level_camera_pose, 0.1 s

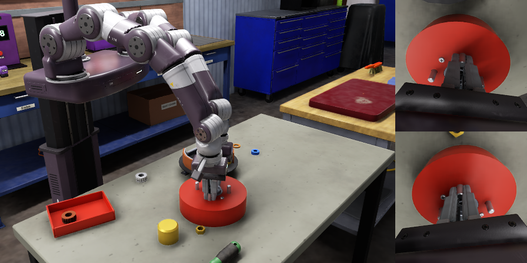R 33 598 924, 3 99 14, -98 0 22, 11. L 51 598 1002, -3 99 -12, 98 0 -22, 11. Base. Camera 668, 0 40 92, 100 1 0
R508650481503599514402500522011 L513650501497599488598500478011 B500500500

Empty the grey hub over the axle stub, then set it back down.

R510647482503599515402499522000 L513647498496599486597500478000
